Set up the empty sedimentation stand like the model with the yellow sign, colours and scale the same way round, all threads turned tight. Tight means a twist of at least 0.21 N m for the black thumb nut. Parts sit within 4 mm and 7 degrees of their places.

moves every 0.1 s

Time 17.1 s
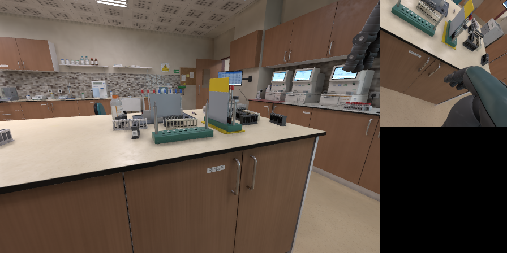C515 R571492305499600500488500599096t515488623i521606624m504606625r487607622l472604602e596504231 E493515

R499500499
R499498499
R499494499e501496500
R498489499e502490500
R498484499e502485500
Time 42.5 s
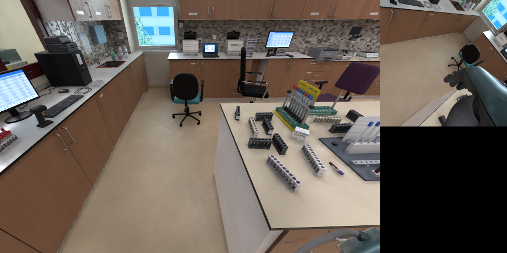C536 R539484326499600500453500588096t515488623i521606624m504606625r487607622l472604602e587496267 E471535

B495473488
B494470486
B494467485
B493465484
B493462483
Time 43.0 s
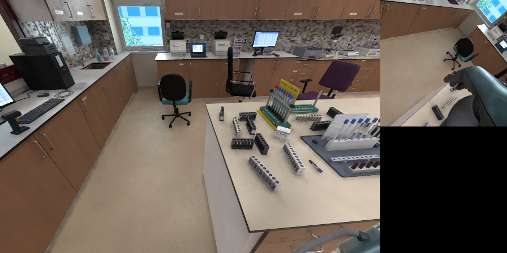C536 R539484326499600500453500588096t515488623i521606624m504606625r487607622l472604602e586496267 E471535

B492459482
B491457481
B491456480
B491454479
B491452479
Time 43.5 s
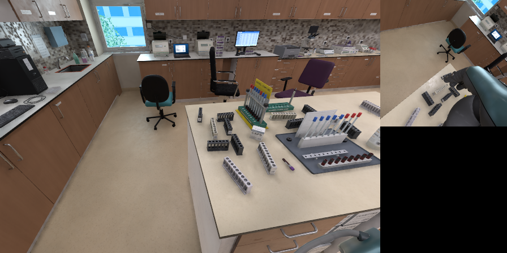C536 R538484326499600500453500588096t515488623i521606624m504606625r487607622l472604602e585496267 E471535

B490451478
B490450478
B490449477
B490449477
B490449477
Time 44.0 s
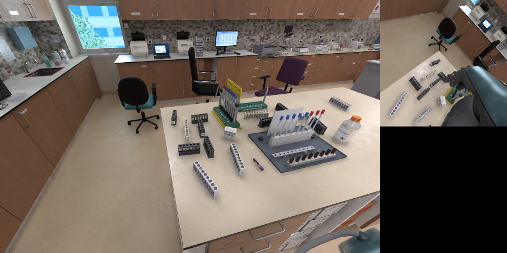C536 R538484326499600500453500588096t515488623i521606624m504606625r487607622l472604602e585496266 E471535

B490449478
B490450478
B490450478
B490451478
B490452479
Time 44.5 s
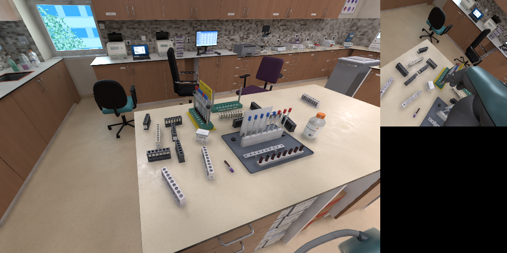C536 R538484326499600500453500588096t515488623i521606624m504606625r487607622l472604602e585496266 E471535

B491454479
B491455480
B492457481
B492459482
B493462482
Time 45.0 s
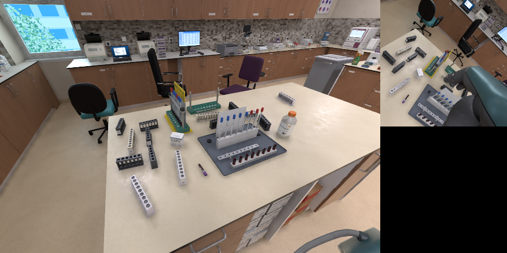C536 R538484326499600500453500588096t515488623i521606624m504606625r487607622l472604602e585496266 E471535

B493465484
B494467485
B494470487
B495473488
B495476489
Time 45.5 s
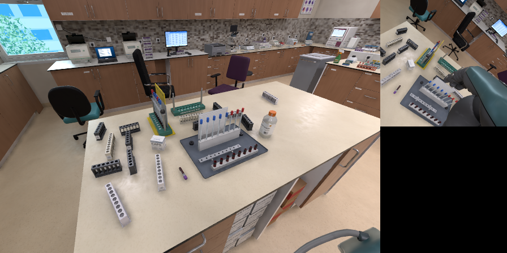C536 R538484326499600500453500588096t515488623i521606624m504606625r487607622l472604602e586496266 E471535

B496479491
B497483492
B498487494
B498490495
B499493498
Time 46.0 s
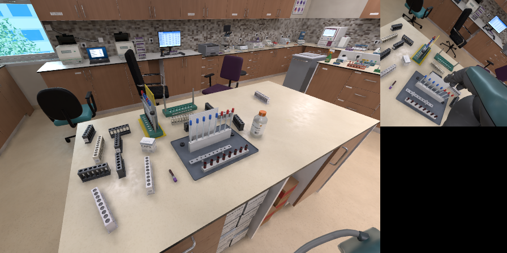C536 R538484326499600500453500588096t515488623i521606624m504606625r487607622l472604602e587496266 E471535

hold
hold
hold
hold
hold
